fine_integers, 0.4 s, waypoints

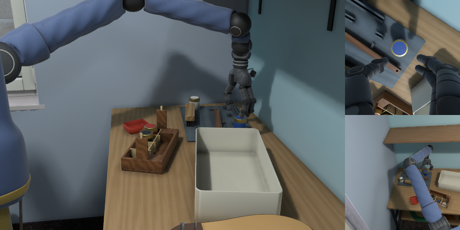R -224 -1065 116, 0 1 -100, -99 11 0, 71, tips 0 -48 177, 15 46 178, -15 46 178. Base. Camera -1210 -4 616, 76 -56 -34, -60 -80 -1
-22351,-106470,11584,-20839,23366,158,7068,0,-4762,17665,1517,4559,17811,-1517,4553,17784,0,0,0

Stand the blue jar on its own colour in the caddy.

-21686,-109302,10010,-20717,23639,6,7104,0,-4795,17668,1517,4594,17815,-1517,4550,17786,-2,-2,-2
